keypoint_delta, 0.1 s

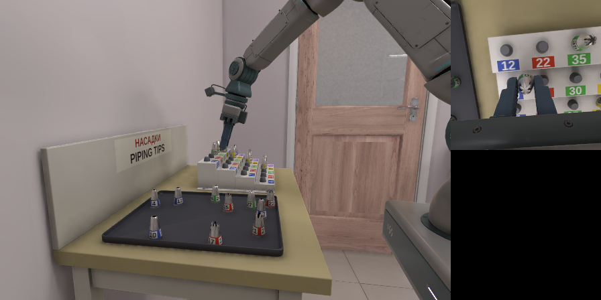R -4 103 768, -26 96 4, 18 1 98, 20. Camera 233, 0 16 99, 100 1 0

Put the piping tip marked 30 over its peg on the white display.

R516511552501501506499500497
